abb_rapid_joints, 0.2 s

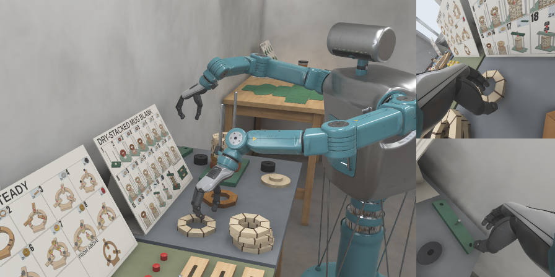R joints 113 45 -96 86 -116 78 -111, 656 -300 173, 0 0 -100, 91 -42 0, 41, tips 15 19 125, 21 75 125, 4 75 125. L joints 95 25 -93 59 53 -68 73, 721 249 40, 0 -1 -100, -87 -49 1, 42, tips 15 -18 124, 21 -75 125, 4 -75 126. Torso joints 214. Base. Camera 1036 1387 652, -25 -92 -31, -97 25 4
T_ROB_R: MoveAbsJ [113.3,44.7,-96.1,86.1,-116.5,77.7,-110.6], vmax, fine, tool0;
T_ROB_R: g_MoveTo 41.4;
T_ROB_R: Set_thumb [14.9,18.7,124.6];
T_ROB_R: Set_index [21.4,75.2,125.4];
T_ROB_R: Set_middle [4.0,75.0,125.1];
T_ROB_L: MoveAbsJ [95.5,25.3,-92.8,59.1,52.6,-67.6,72.8], vmax, fine, tool0;
T_ROB_L: g_MoveTo 42.0;
T_ROB_L: Set_thumb [14.7,-18.4,124.2];
T_ROB_L: Set_index [21.4,-75.4,125.1];
T_ROB_L: Set_middle [4.3,-75.3,125.6];
Set_torso [213.6];
Set_base [0.0,0.0,0.0];

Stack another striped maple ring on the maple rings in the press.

T_ROB_R: g_MoveTo 40.9;
T_ROB_R: Set_thumb [15.0,18.7,124.7];
T_ROB_R: Set_index [21.4,74.9,125.4];
T_ROB_R: Set_middle [4.0,75.1,125.0];
T_ROB_L: MoveAbsJ [95.4,25.2,-92.8,59.2,52.3,-67.5,73.0], vmax, fine, tool0;
T_ROB_L: g_MoveTo 42.1;
T_ROB_L: Set_thumb [14.8,-18.6,124.4];
T_ROB_L: Set_index [21.3,-75.5,125.0];
T_ROB_L: Set_middle [4.4,-74.8,125.6];
Set_base [-0.1,0.0,0.0];
